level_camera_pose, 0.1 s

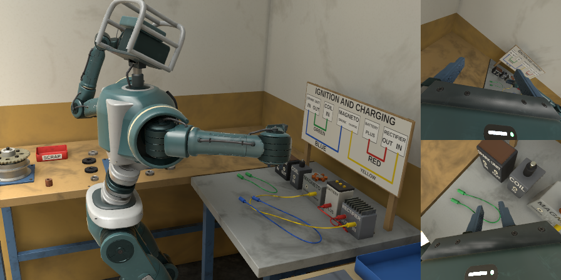R 264 621 1472, 15 79 59, 97 0 -25, 34. L -229 269 1758, 92 29 28, 38 -41 -83, 110. Base. Camera 732, 1 34 94, 100 -3 0
R566655618515579559597500475034 L443567690592529528538459417110 B500500500

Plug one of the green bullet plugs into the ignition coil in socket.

R561656625502579561600500497034
